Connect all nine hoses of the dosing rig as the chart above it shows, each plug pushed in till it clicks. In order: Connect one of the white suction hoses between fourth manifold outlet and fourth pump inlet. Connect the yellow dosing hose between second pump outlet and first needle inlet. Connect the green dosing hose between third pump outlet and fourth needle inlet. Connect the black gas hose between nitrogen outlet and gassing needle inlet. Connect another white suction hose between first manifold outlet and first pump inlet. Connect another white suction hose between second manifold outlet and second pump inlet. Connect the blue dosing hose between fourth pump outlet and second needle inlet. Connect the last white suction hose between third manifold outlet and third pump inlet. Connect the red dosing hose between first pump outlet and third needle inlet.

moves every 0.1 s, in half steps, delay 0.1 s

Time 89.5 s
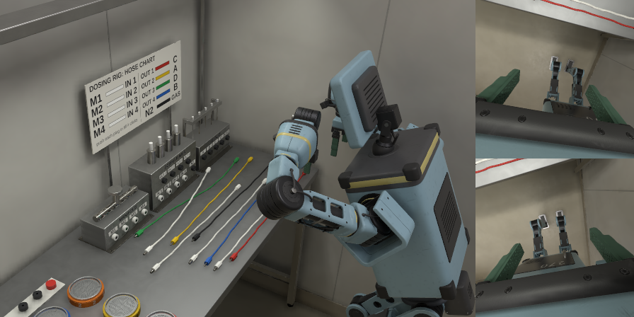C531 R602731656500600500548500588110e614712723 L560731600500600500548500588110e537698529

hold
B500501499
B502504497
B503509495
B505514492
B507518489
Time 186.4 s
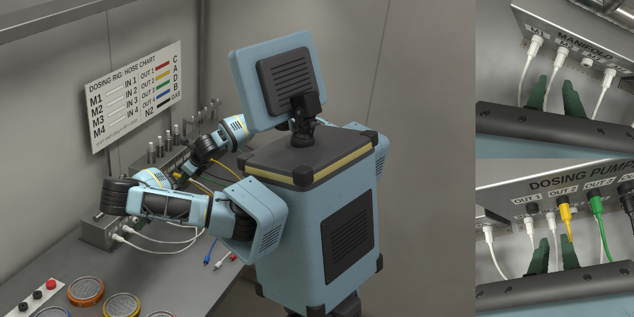C531 R464775666459586530550494586022e556707683 L432788608451587512524500597027e431706539

R580484541496536503500e553484532 L546490485500464500500
R578498545495538503500e553494530 L548494484498462500500
R577498550495538503500 L548492486500462500500
R578506552496538501500 L550500484500462500500
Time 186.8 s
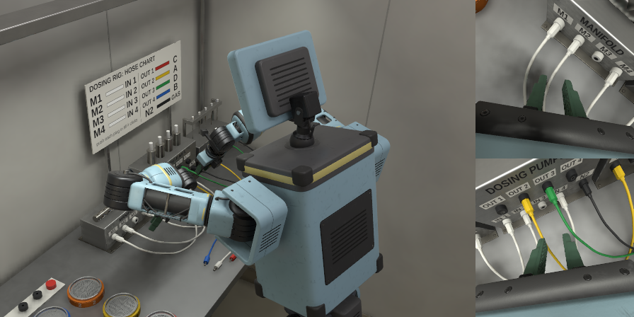C531 R479771674464586537569498572027e565704689 L441786605450586500499500600027e432706545

R578506556498538500500 L550500484500462500500
R583514559498538500500e561504520 L550504484500462498500
R586518562498538500500e565504520 L550506484500464500500
R587520566500536500500e567506517 L552508484500464500500
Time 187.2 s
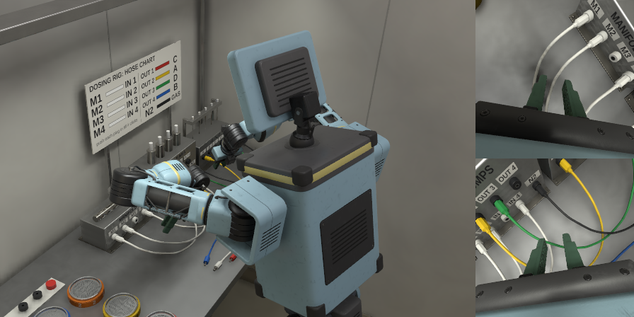C531 R497773686475587543587500550027e578706694 L452786601452587486471500596027e434709553

R589526566500536500500e566512515 L552510484500462498500
R587522566500536500500e568510513 L550508486500462500500
R587524566500534500500e565512509 L552510485498464500500e515506536
R587522566500534500500e564512505 L554508485500464500500e518490537
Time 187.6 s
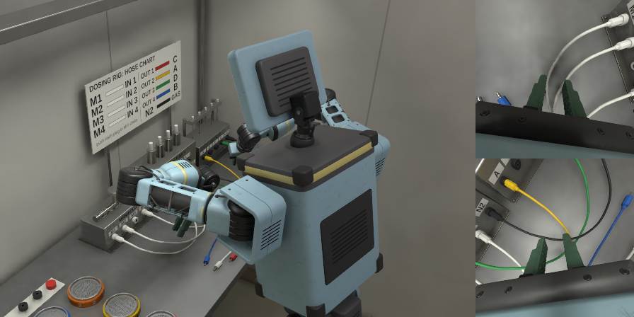C531 R516778701488587548597500524027e592708697 L463788598458587473445500584027e437713559

R589520566500534500500e562510502 L552506485500462500500e516496529
R589524566500536498500e559512500 L552510484500462498500
R586524564502536500500e553512498 L550512484500462500500
R586526562502536500500e550512496 L548514484500462500500
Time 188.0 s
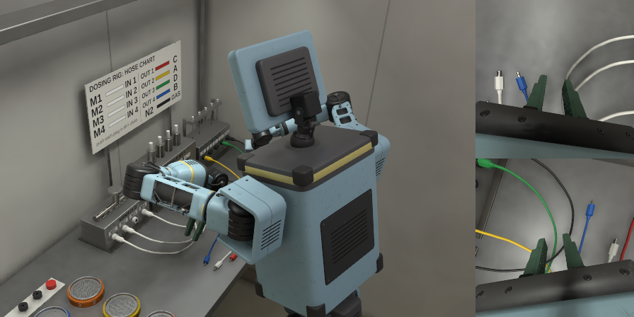C531 R535783715501587550600500498027e606710698 L475790594468587462424500565027e440714566

R580532553500536500500e540514496 L545520483500462500500
R569548539500536500500e522520498 L540526478500464500500
R550550525500534500500 L533528479500468500500
R531544512500526500500 L521526484500474498500
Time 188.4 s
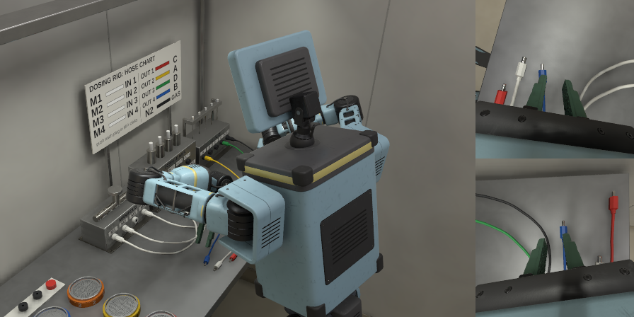C531 R552791727515587548596500471027e615714697 L485794590479586454409500541027e441720568

R519532502500518500500 L512518487500482498500
L505508493
R500502500
hold
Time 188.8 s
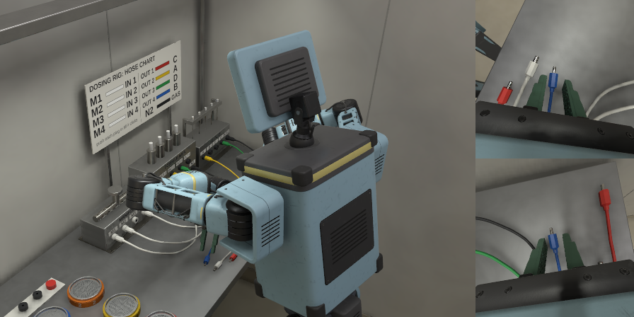C531 R557798729521587545590500457027e614717697 L488798588486587452404500528027e441724566

hold
R494520501 L500522498
R490540502500498500500 L499542496
R495544503 L499544494
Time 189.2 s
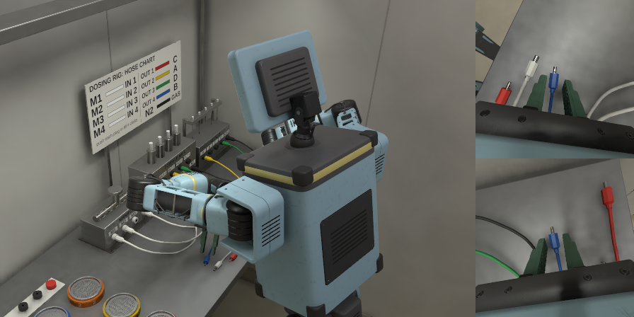C531 R556802729521587545591500458027e612719698 L488802587486586452404500528027e442726566

R499530504 L498530498
R501516504 L500516498
hold
L500500500
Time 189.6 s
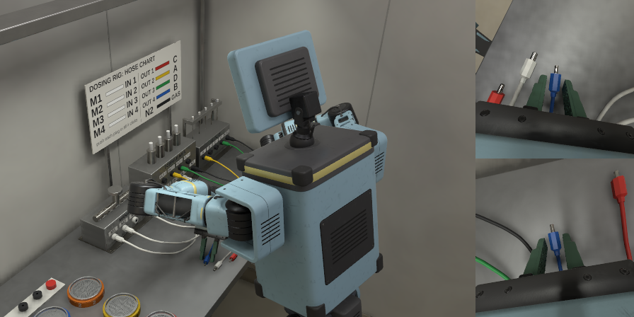C531 R555807729521587545591500458027e611721698 L488807587486587452404500528027e442729566

R500500500500500500473 L500500500500500500473
hold
L500500500
hold
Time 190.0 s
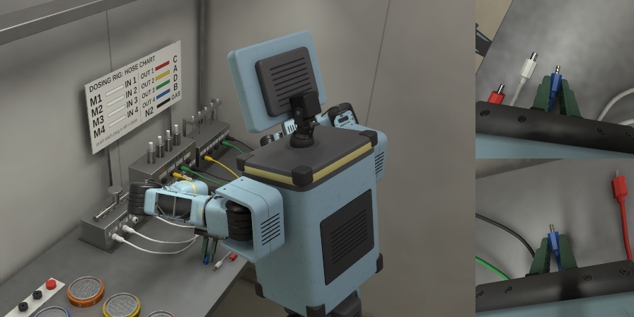C531 R555806729521587545591500458015e611721698 L488807587486587452404500528015e442729566

R500496498 L500496502
R499474494 L501474506
R496456493e506476501 L504456507
R497466495 L503466505
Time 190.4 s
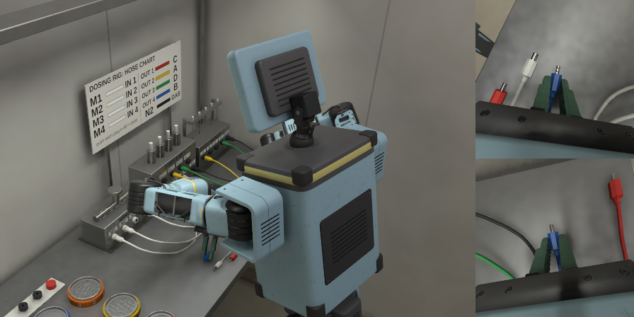C531 R555801729521587545591500458015e612718698 L488802588486587452404500529015e442726567

L502488502
hold
hold
R490486502500492500500 L494488509500508502500
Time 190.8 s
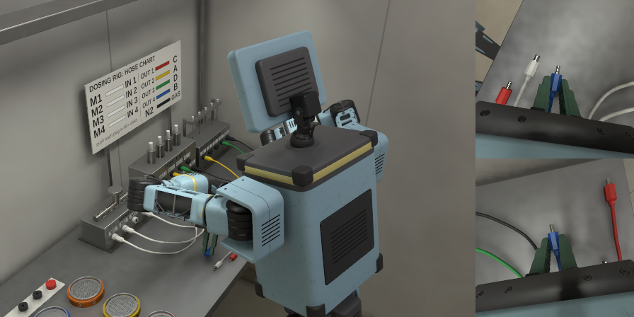C531 R555800728521587545591500458015e612718698 L488800588486586452404500528015e442725567

R482474504500484500500 L485476519500518502500
R475462507500478500500 L479466529500528500500
R471456506500472500500 L475458536500536500500
R465450507500468500500 L473454540500538500500
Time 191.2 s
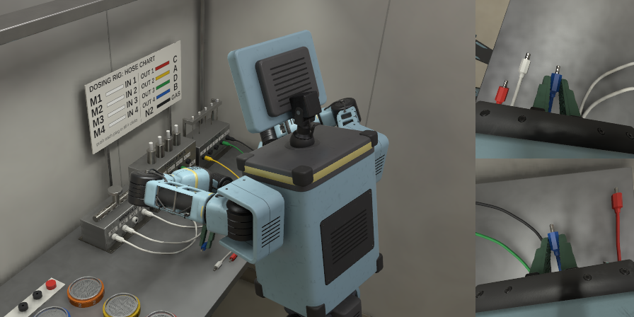C531 R550792729513587548597500474015e613715698 L484793594476586456412500547015e443719570

R463452507500466500500 L476458544500538500500e511446522
R457456509500462500500 L481462547502536500500e516436527
R453464509500462500500e494480501 L483468548504532501500e517450523
R449472510500462500500e488482500 L487476549504528501500
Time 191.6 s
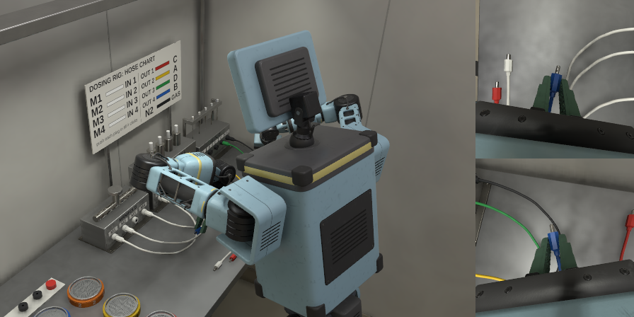C531 R542784731501587550600500498015e614712698 L480785602467587463425499566015e445710574

R447478511500462500500 L491482555504526501500
R451486508500466500500 L496488562506526501500
R456492507500468500500 L498492570507528503500
R464494505500474500500 L499492586509532502500
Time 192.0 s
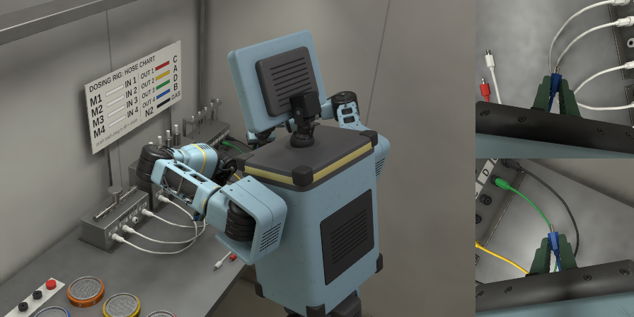C531 R530780733486587548596500527015e611709698 L478782617458588476443495582015e450705580

R472496504500482500500 L502492600511534502500
R476498503500484500500 L503490606513536502500
R478498504500484500500 L503490606513536504500
R478498504500484500500 L503492606513538504500
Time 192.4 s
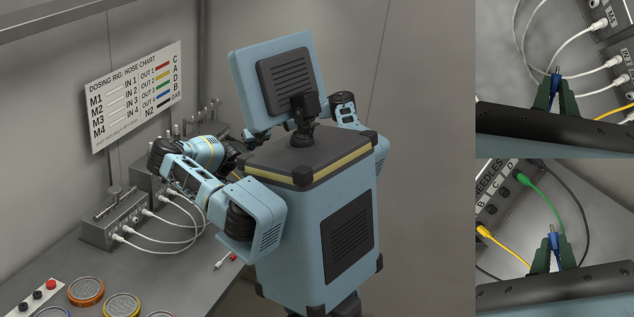C531 R525779734481587546592500539015e609709698 L478780636453588492463489592015e455705586

R476496503500484500500 L503492606513538502500
R476496503500484500500 L503492606513538502500e527512525
R476498503500484500500e488494500 L503492607511536502500
R476498503500484500500 L505492607511536502500
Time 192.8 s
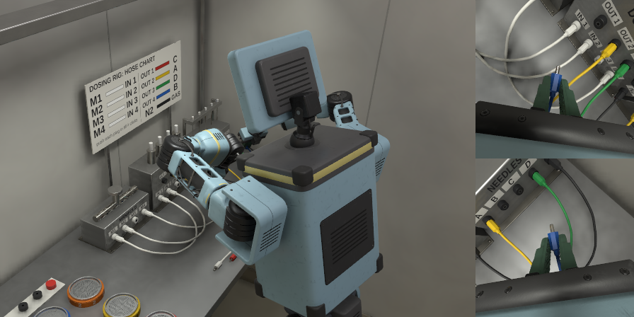C531 R519779734475587543586500551015e606709698 L479778662452587515493480598015e464706593

R474496503500482500500 L504490603513536502500
R466500505500476500500 L503494587513532502500
R452500505500468500500 L500498571511526502500
R444508507500464500500 L496502564510524500500
